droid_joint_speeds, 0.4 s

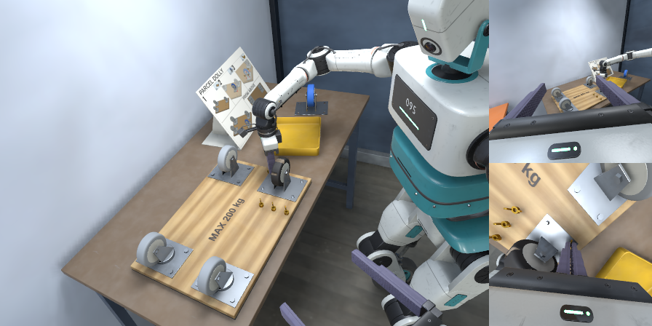R joints 69 54 -80 97 -103 84 41, 467 -294 52, 0 0 -100, 4 -100 0, 3. L joints 10 71 21 81 -34 83 -62, 461 406 427, 46 -89 -7, -89 -46 3, 128. Torso joints 330. Base. Camera 536 686 919, 2 -77 -64, -98 10 -15

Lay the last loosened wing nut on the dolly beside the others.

[0.01, 0.00, -0.01, 0.00, 0.00, -0.01, -0.26, 1.00, 0.00, 0.00, 0.00, 0.00, 0.00, 0.00, 0.00, 0.00, 0.000, 0.000, 0.000, 0.000]
